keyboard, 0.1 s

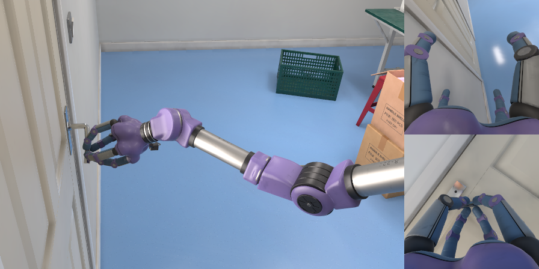R -278 693 959, -88 46 13, -18 -7 -98, 16, tips 0 -20 180, 19 -2 179, 0 16 178, -17 2 179. L -42 923 104, -28 47 84, 85 -29 44, 195, tips 0 110 179, 110 0 179, 0 -110 179, -110 0 179. Camera 1670, 3 54 84, 100 -6 0

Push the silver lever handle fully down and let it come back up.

R> d1 r7 s3 k4 l1 x15
